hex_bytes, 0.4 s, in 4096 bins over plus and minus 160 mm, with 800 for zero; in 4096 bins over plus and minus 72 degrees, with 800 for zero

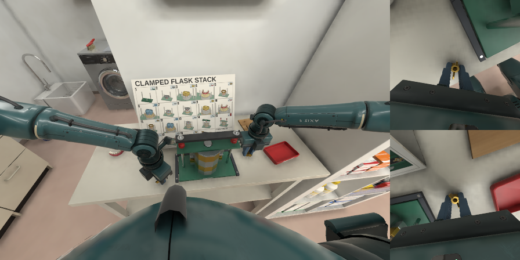R 230 489 339, 1 100 0, 99 -1 12, 17. L -130 487 220, 0 100 -1, 78 0 -62, 18. Base. Head -7 46. Camera 502, 0 72 70, 100 0 0

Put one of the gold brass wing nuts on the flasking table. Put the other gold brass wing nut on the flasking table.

8038038157FD80B7FFAD17FF804807800800800AB9800800800800800
